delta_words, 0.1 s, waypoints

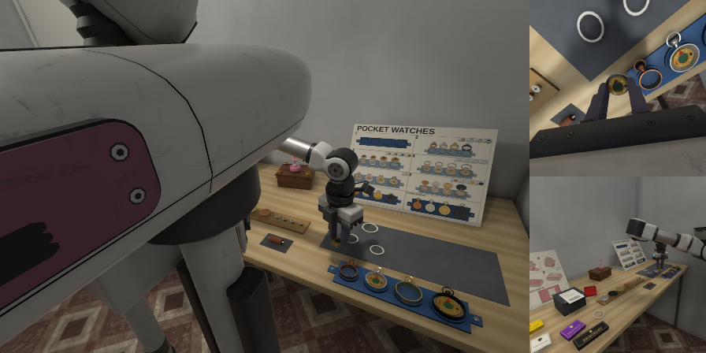R 151 473 522, 0 100 0, 53 0 -85, 29. Base. Camera 548, -5 45 89, 99 11 0

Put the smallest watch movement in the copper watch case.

R right 11 down 18 near 64 ccw 24 close 4 B500500500
